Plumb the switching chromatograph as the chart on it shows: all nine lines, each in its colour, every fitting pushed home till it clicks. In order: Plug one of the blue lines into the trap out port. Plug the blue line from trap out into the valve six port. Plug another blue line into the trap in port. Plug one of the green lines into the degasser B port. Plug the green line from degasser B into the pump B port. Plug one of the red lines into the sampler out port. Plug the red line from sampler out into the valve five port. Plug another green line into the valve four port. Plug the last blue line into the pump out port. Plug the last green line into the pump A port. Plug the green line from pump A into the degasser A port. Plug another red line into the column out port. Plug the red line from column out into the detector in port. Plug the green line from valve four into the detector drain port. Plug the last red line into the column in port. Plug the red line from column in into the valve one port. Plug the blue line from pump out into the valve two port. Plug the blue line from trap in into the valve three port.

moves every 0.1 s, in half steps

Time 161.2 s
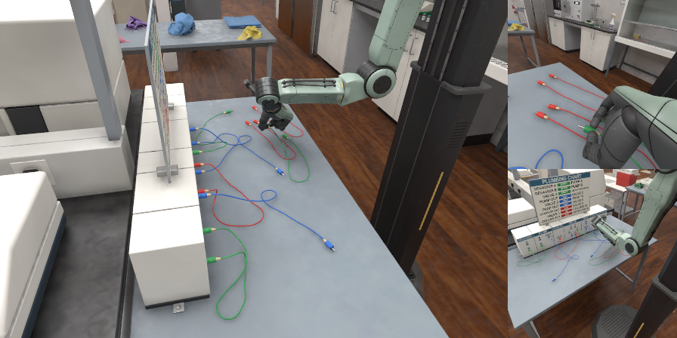C535 R507657536469591529579508560000t522542629i525566631m508553576r487551567e587600510

R479480411490470510500
R480476395490464512500
R481476389488462512500
R483476387488462510500
R481476385488462508500
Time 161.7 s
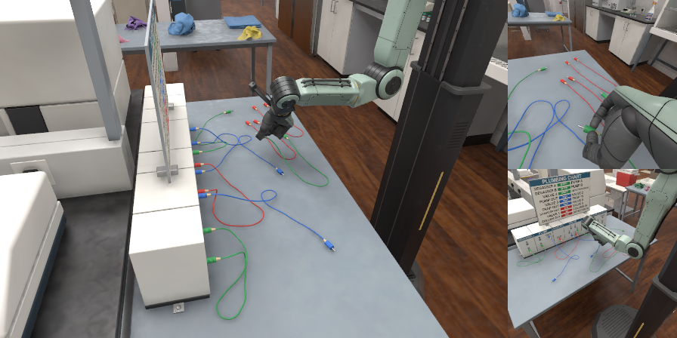C535 R501650504453588506552522583000t522542629i525566631m508553576r487551567e593600509

R481478385486464508500
R482478383486466508500
R482480383487468506500
R480480385487468504500
R476480384487470502500
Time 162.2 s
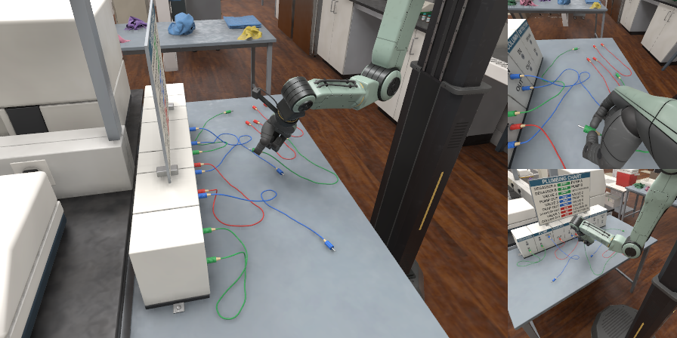C535 R496645471450585482523534591000t522542629i525566631m508553576r487551567e589599504

R476482384490472500500
R474482382490474500500
R474484382492476499500
R474484382494476497500
R474484382494478497500
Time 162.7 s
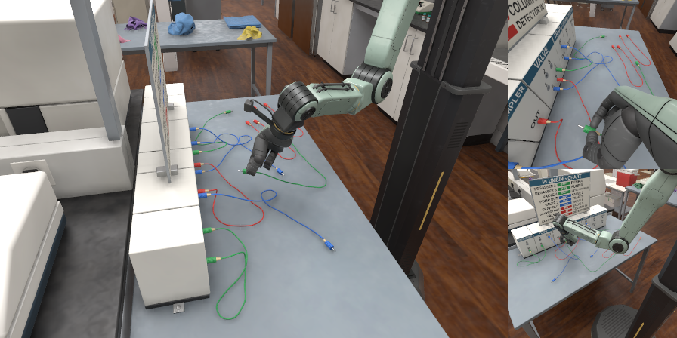C535 R489640438458584466503539592000t522542629i525566631m508553576r487551567e578596490

R474484382495478495500
R476486382497478491500
R477490388499482492500
R474496402499484492500
R467510431499488494500
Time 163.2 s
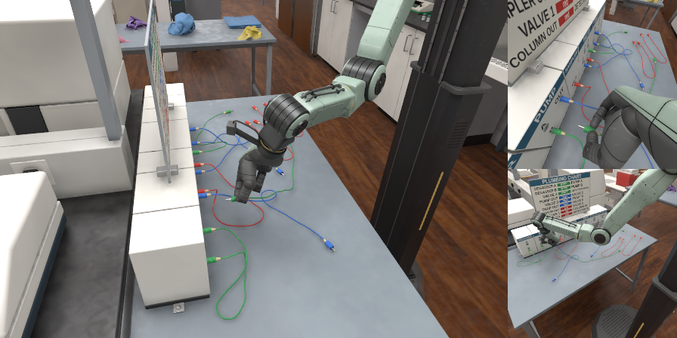C535 R483638408470586459490540591000t522542629i525566631m508553576r487551567e564585470

R462522461
R468524484498498500500
R480516497
R492508501
R498502502500500500500
